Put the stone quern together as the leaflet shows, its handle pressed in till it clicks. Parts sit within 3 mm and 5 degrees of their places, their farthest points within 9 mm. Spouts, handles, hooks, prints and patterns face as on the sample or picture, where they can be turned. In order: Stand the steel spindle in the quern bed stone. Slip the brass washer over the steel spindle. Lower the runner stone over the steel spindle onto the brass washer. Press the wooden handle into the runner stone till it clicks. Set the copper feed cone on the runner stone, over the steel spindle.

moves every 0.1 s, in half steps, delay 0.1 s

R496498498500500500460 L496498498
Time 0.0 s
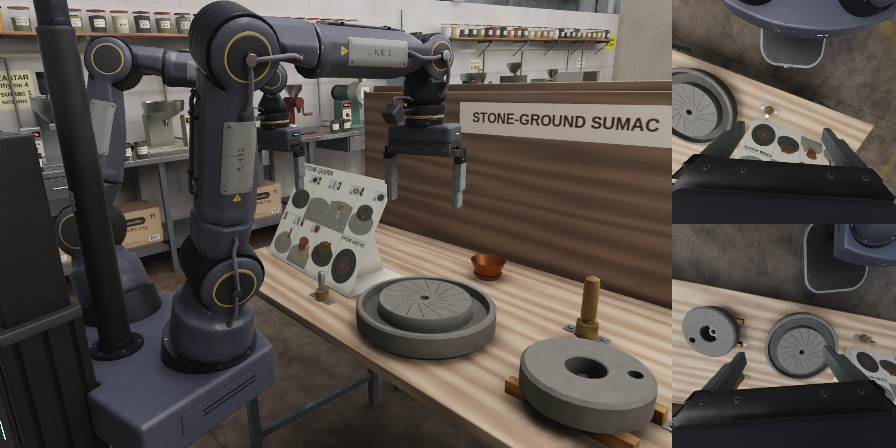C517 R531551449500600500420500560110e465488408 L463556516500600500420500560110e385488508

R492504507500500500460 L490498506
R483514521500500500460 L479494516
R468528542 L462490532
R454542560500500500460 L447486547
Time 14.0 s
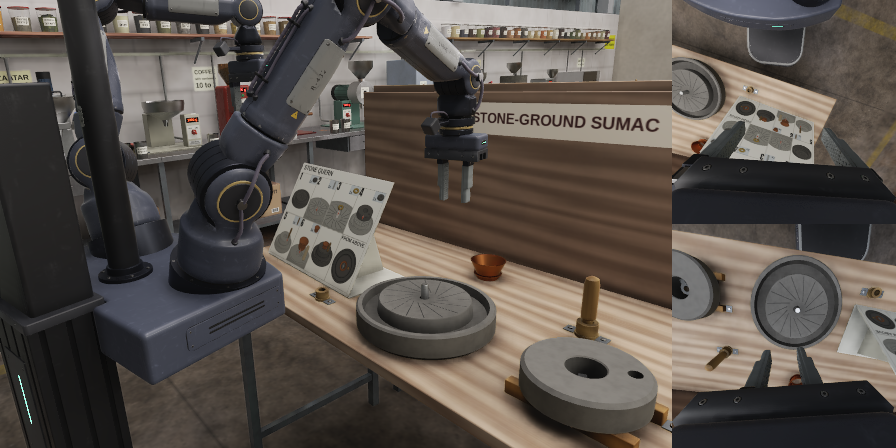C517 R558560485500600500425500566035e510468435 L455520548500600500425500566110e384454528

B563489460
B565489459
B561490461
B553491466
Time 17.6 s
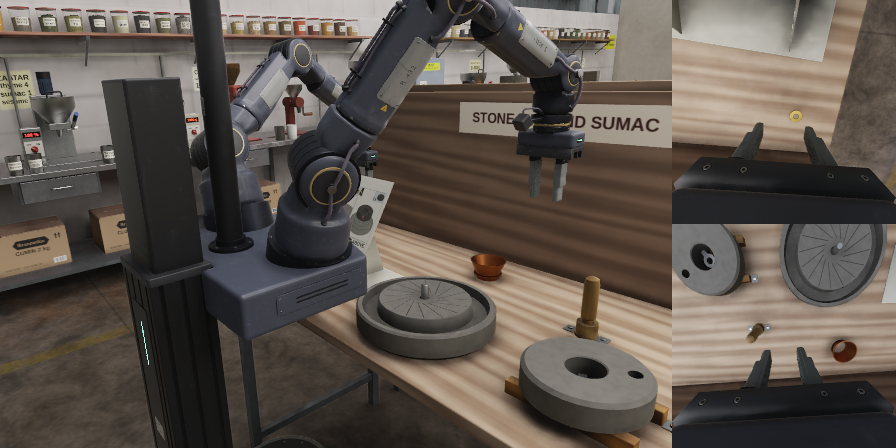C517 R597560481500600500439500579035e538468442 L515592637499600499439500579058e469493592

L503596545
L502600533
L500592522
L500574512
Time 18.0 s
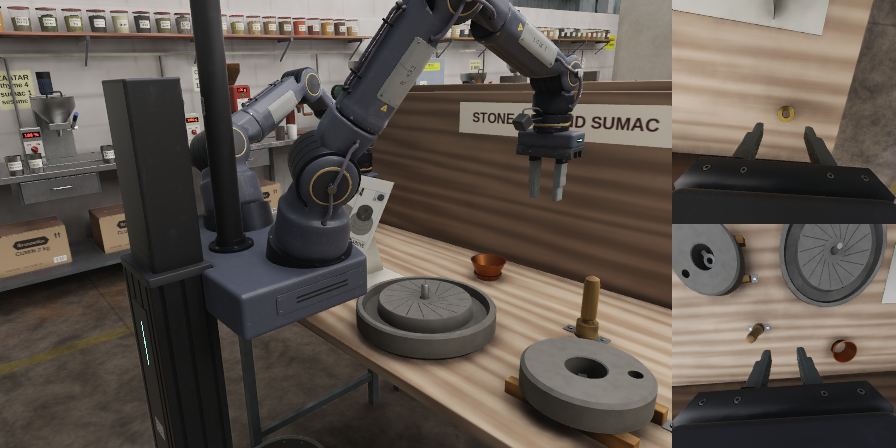C517 R597560481500600500439500579035e538468442 L516612646499600499439500579058e473510599

L499550504
L500522500
hold
hold
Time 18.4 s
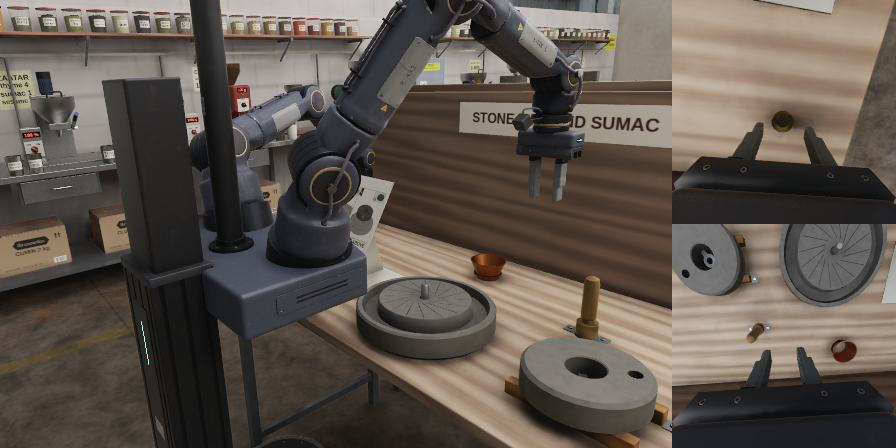C517 R597560481500600500439500579035e538468442 L516622647499600500439500579058e474516600

L498498498500500498500
hold
hold
L495510495
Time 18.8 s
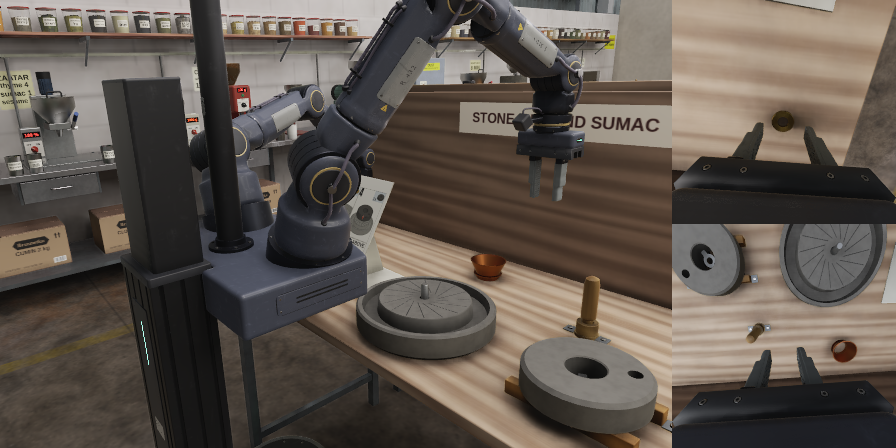C517 R597560481500600500439500579035e538468442 L516622647500600500439500579058e474515600

L494520491
L494528491
L496524497
L498516500
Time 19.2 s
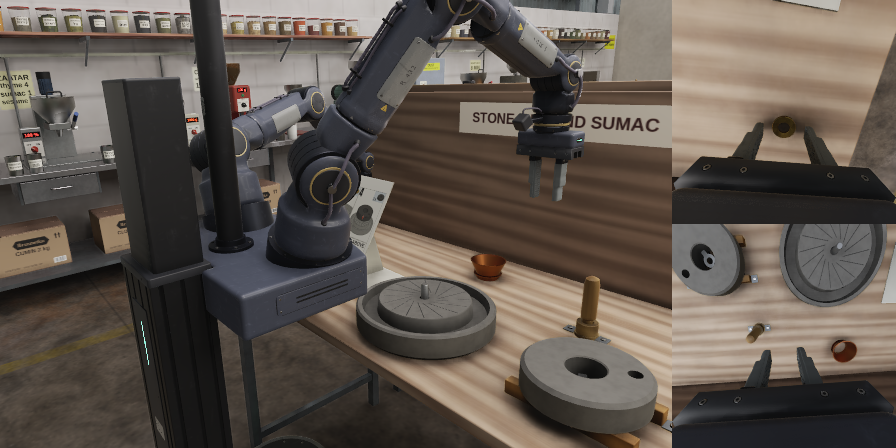C517 R597560481500600500439500579035e538468442 L515626646500600500439500579058e475518601

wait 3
L498498500500500500460
L498498500500500500460
L498498500500500500460
hold
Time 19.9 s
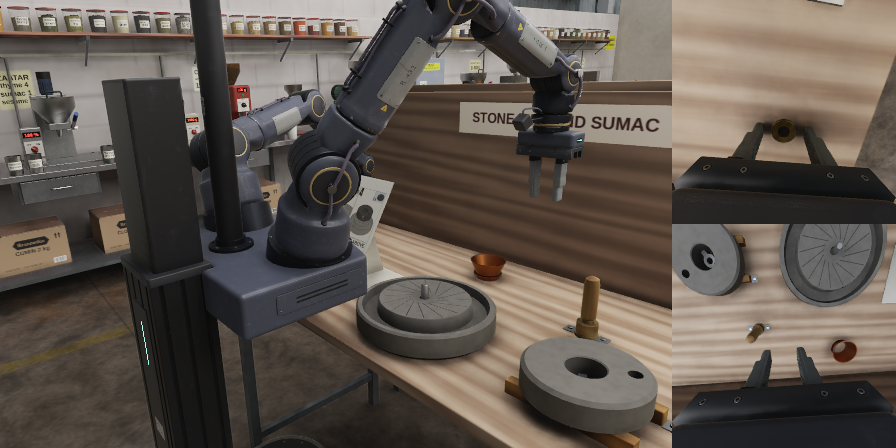C517 R597560481500600500439500579035e538468442 L515628646500600500439500579058e475519601

hold
L498498498500500500460
L498498498500500500465
hold
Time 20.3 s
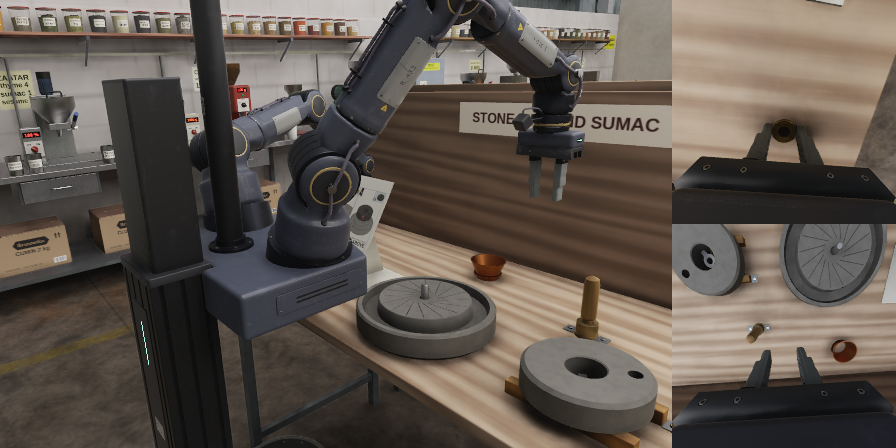C517 R597560481500600500439500579035e538468442 L515628646500600500439500579034e475518601

L498488500
L500468498
L507442487
L518422469
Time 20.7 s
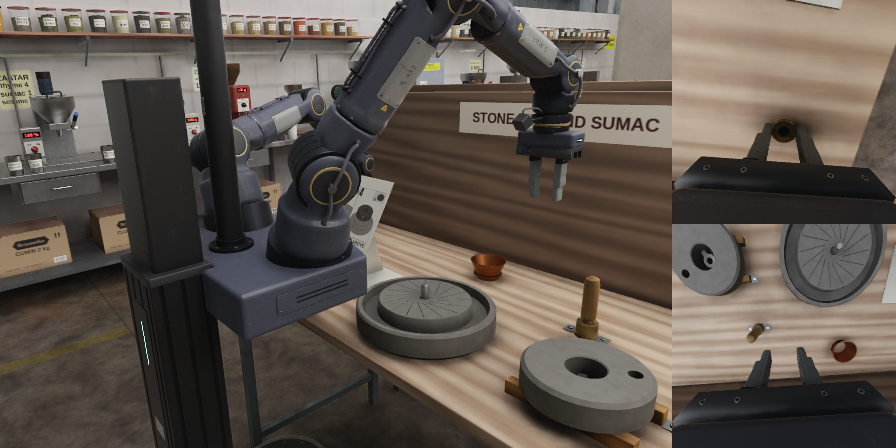C517 R597560481500600500439500579035e538468442 L515624646500600500439500579034e474514600

L533416447
L545424427
L552440412
L555450409
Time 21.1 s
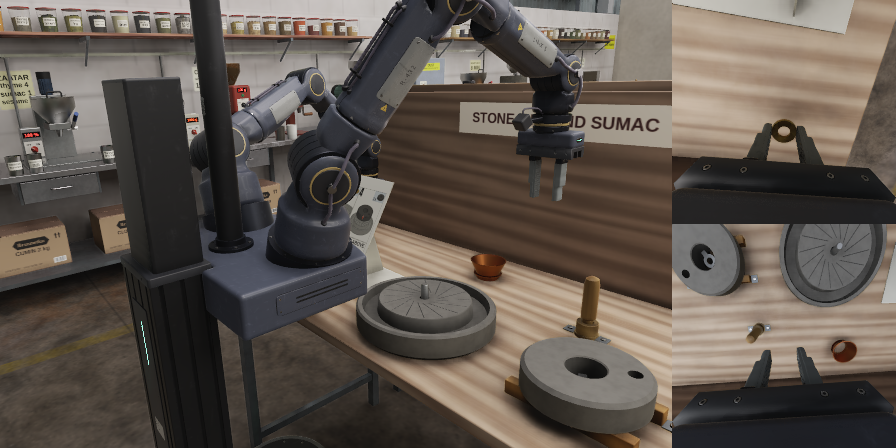C517 R597560481500600500439500579035e538468442 L523608634500600500439500579034e477500591

L557456407
L557458407
L558456405
L556456403
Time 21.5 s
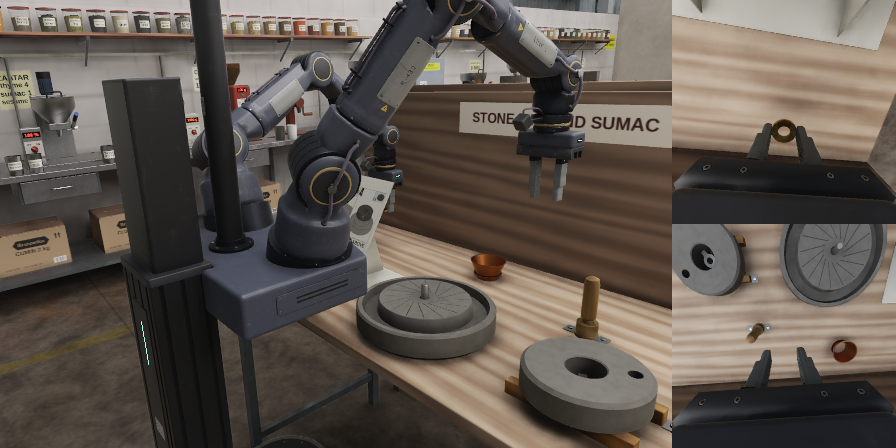C517 R597560481500600500439500579035e538468442 L535599615500600500439500579034e482492580

L554458401
L550460402
L547462399
L542462394
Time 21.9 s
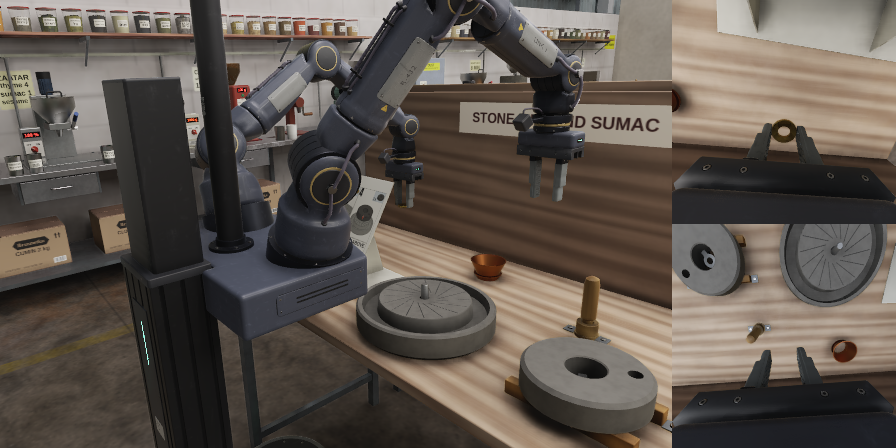C517 R597560481500600500439500579035e538468442 L547591594500600500439500579034e487487568

L534466393
L528468391
L520472388
L512476386
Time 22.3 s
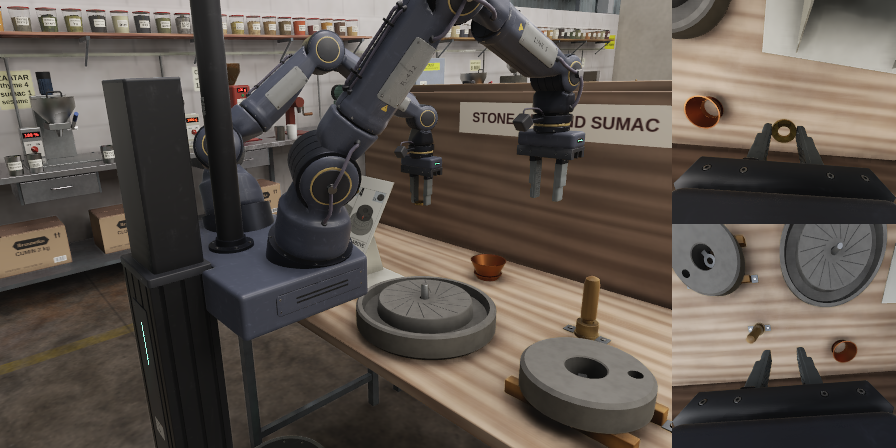C517 R597560481500600500439500579035e538468442 L554584572500600500439500579034e489483556

L505480385
L499482384
L491486384
L484490385
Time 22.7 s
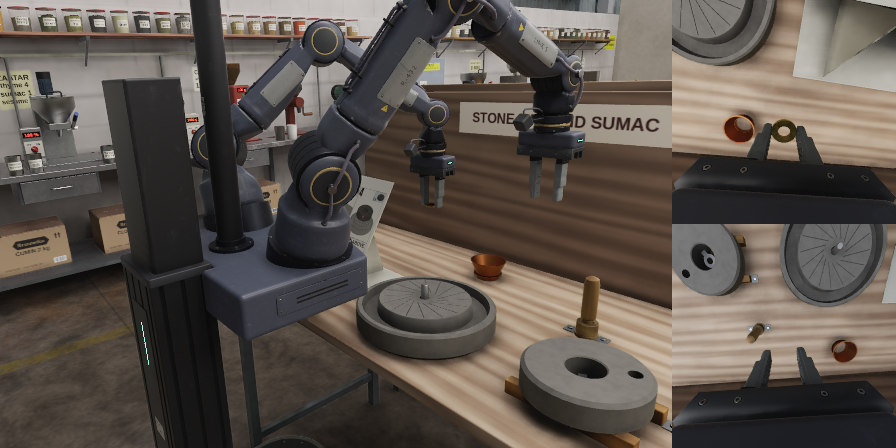C517 R597560481500600500439500579035e538468442 L555580547500600500439500579034e489479543

L478494387
L472496386
L465498387
L463498387
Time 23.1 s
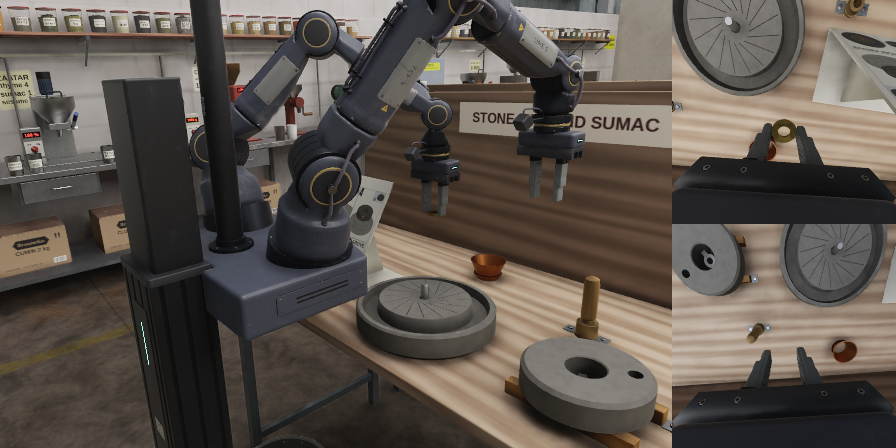C517 R597560481500600500439500579035e538468442 L551579524500600500439500579034e486475530

L463500387
L463504387
L465516389e490508429
L467536398
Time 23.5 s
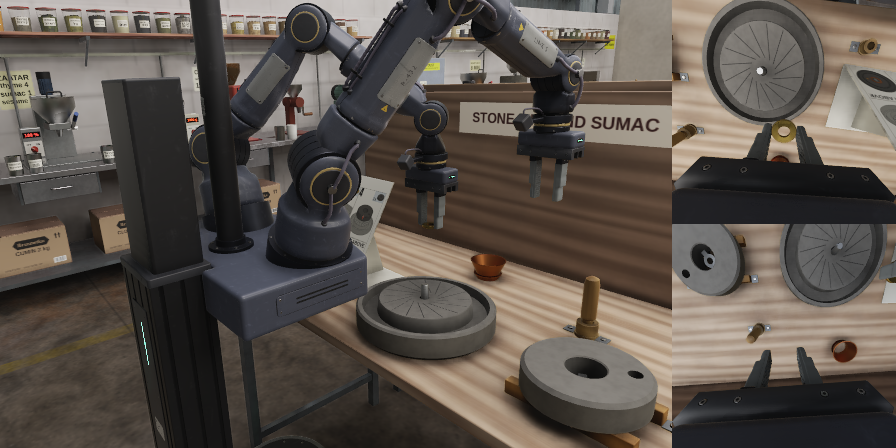C517 R597560481500600500439500579035e538468442 L544580500500600500439500579034e483475517

L472560415
L480578439
L485582462
L493562484
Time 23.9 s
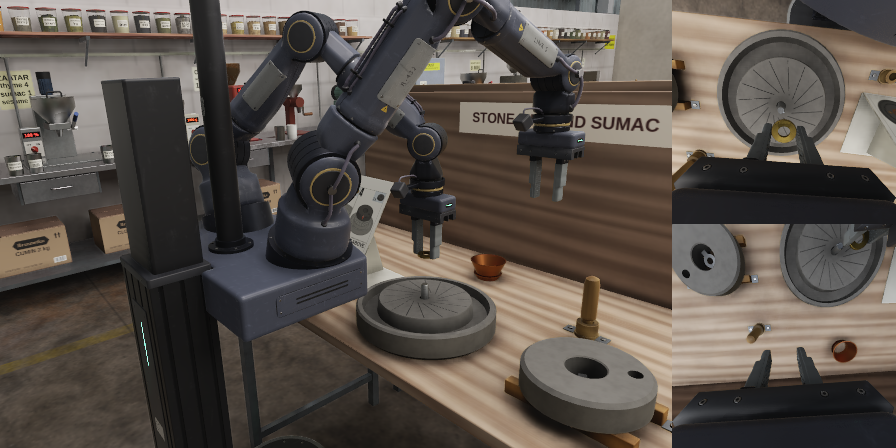C517 R597560481500600500439500579035e538468442 L539594484500600500439500579034e487483506

L495538495
L498514500
hold
L498498502
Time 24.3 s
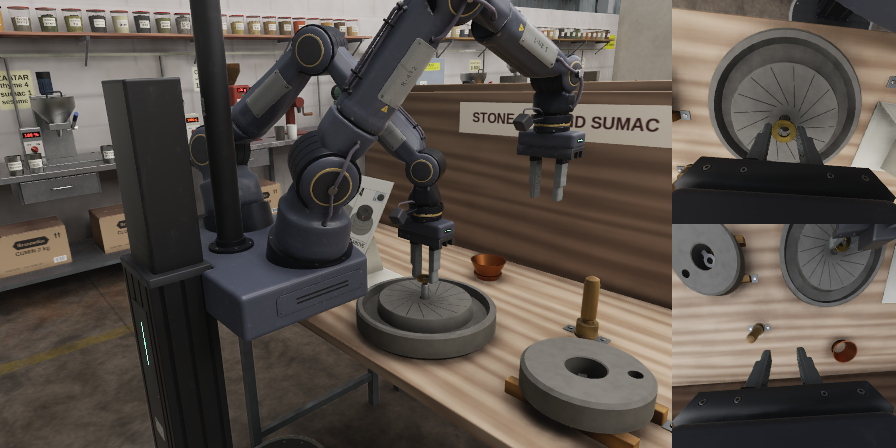C517 R597560481500600500439500579035e538468442 L539601482500600500439500579034e488486504

hold
L498502502
L498510502
L495518503
L496520501
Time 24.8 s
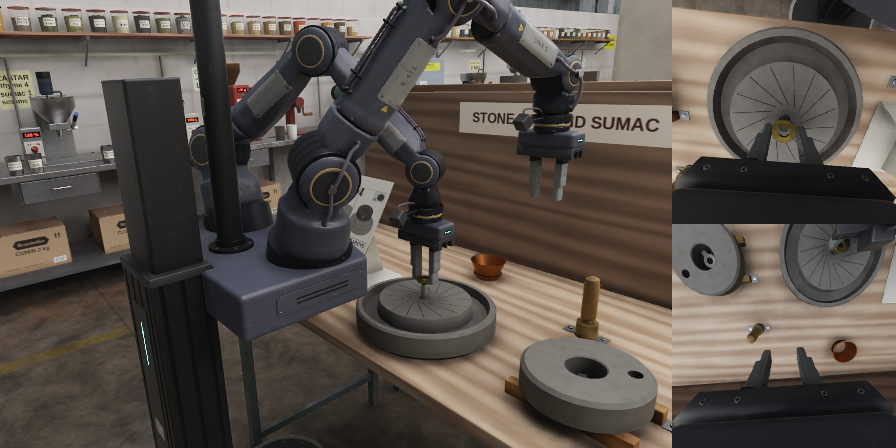C517 R597560481500600500439500579035e538468442 L538603483500600500439500579034e489487504

L498522502
L498524500
L498526500
L498526500
